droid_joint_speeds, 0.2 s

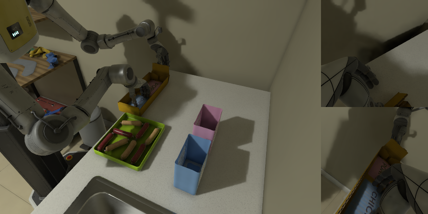R joints 30 26 -60 108 29 -60 11, 521 18 18, 5 -2 -100, 49 87 1, 69, tips 12 8 134, 25 97 135, 6 88 135, -12 91 132. L joints 22 23 -11 94 34 -84 79, 665 253 66, 1 -70 -71, -64 -55 54, 40, tips 14 -23 134, 24 -78 136, 6 -79 136, -12 -80 131. Torso joints 916. Base. Camera 575 -757 607, 5 77 -64, 100 -8 -1

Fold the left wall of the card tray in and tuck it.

[0.00, 0.00, 0.00, 0.00, 0.00, 0.00, 0.00, 0.49, 0.000, 0.013, -0.005, 0.000, 0.000, 0.000, 0.000, 0.000, 0.000, 0.000, 0.000, 0.000, -0.12, -0.14, -0.11, 0.35, -0.20, -0.17, 0.23, 0.61, 0.000, 0.000, 0.000, 0.000, 0.000, 0.000, 0.000, 0.000, 0.000, 0.000, 0.000, 0.000, 0.000, 0.000, 0.000, 0.00]
